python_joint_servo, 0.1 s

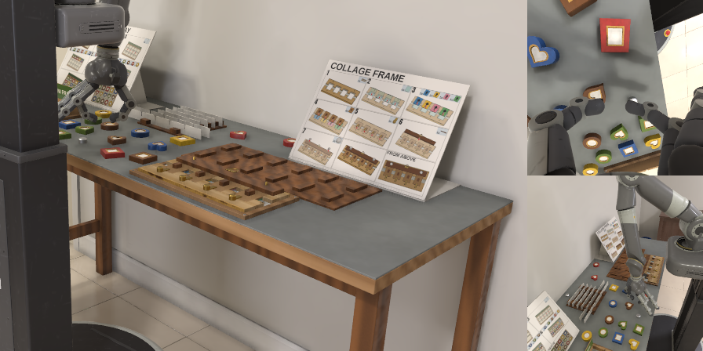R joints -12 50 16 142 51 -13 -172, 293 149 69, -7 4 -100, -86 50 8, 32, tips 0 -29 157, 30 125 156, 0 26 160, -30 124 157. Torso joints 923. Base. Camera -941 -1239 539, 78 54 -32, 58 -81 6
arm.servo_j([-0.202, 0.868, 0.275, 2.474, 0.897, -0.230, -3.001])
arm.gripper.move(0.032)
arm.move_thumb(0.000, -0.029, 0.157)
arm.move_index(0.030, 0.125, 0.156)
arm.move_middle(0.000, 0.026, 0.160)
arm.move_ring(-0.030, 0.124, 0.157)
torso.move(0.923)
base.move(0.000, 0.000, 0.000)

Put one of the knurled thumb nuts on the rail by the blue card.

arm.servo_j([-0.415, 0.861, 0.199, 2.447, 0.753, -0.154, -2.984])
arm.move_index(0.030, 0.126, 0.156)
arm.move_middle(0.000, 0.027, 0.160)
